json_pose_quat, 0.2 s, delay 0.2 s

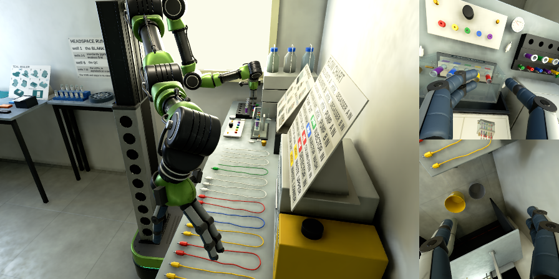R 342 -878 322, 17 -27 -95, 91 -33 26, 126, tips 0 -75 146, 12 74 147, -12 74 147. L 489 353 180, 0 12 -99, -4 99 12, 49, tips 0 37 145, 12 -28 146, -12 -29 147. Base. Camera 458 -1247 757, -13 87 -47, 99 13 -3
{"right": {"position": [0.342, -0.878, 0.322], "rotation": [0.161, 0.815, 0.556, -0.006], "gripper": 0.126, "thumb": [0.000, -0.075, 0.146], "index": [0.012, 0.074, 0.147], "middle": [-0.012, 0.074, 0.147]}, "left": {"position": [0.489, 0.353, 0.180], "rotation": [0.003, -0.021, 0.998, 0.061], "gripper": 0.049, "thumb": [0.000, 0.037, 0.145], "index": [0.012, -0.028, 0.146], "middle": [-0.012, -0.029, 0.147]}, "base": [0.000, 0.000, 0.000]}

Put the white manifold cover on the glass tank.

{"right": {"position": [0.341, -0.878, 0.322]}, "left": {"position": [0.389, 0.313, 0.154], "rotation": [-0.001, -0.163, 0.986, 0.030], "gripper": 0.042, "thumb": [0.000, 0.031, 0.146]}}
